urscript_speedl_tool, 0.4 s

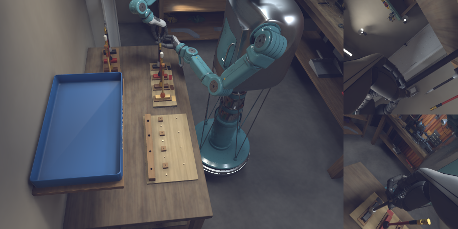R -37 869 1262, 0 100 0, 97 0 25, 8, tips 15 36 124, 24 58 126, 7 60 125. L -40 901 1279, -99 0 15, -15 11 -98, 2, tips 10 -23 125, 20 -39 111, 5 -41 111. Base. Camera 1104, 3 77 63, 100 -4 0

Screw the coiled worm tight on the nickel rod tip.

speedl(in_tool([0.000, 0.000, 0.000, 0.00, 0.00, 0.00]), a=5) # right
rq_move(254) # right
set_thumb([0.000, 0.004, -0.002]) # right
set_index([0.001, -0.008, -0.002]) # right
set_middle([0.000, -0.004, -0.001]) # right
speedl(in_tool([0.000, 0.000, 0.000, 0.00, 0.00, 0.00]), a=5) # left
rq_move(255) # left
set_thumb([0.000, 0.000, 0.000]) # left
set_index([0.000, 0.000, 0.000]) # left
set_middle([0.000, 0.000, 0.000]) # left
set_base([0.000, 0.000, 0.000])
